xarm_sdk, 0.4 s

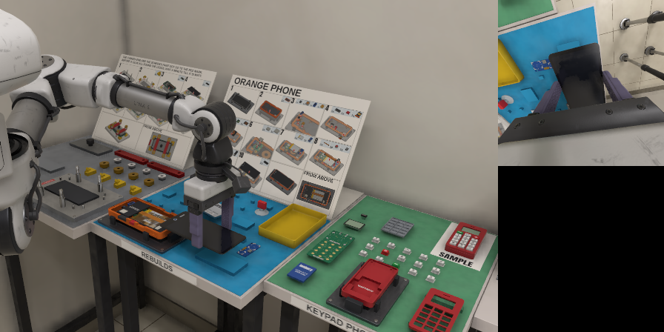R 593 -116 71, -1 0 -100, -100 0 1, 78. Base. Camera -25 -634 550, 75 53 -39, 59 -81 3
arm.set_servo_cartesian([592.7, -115.8, 70.9, 179.6, 0.0, -90.3])
arm.set_gripper_position(601)
base.move(0.0, 0.0, 0.0)

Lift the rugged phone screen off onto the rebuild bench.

arm.set_servo_cartesian([590.6, -141.4, 24.5, 179.7, -0.4, -90.3])
arm.set_gripper_position(525)
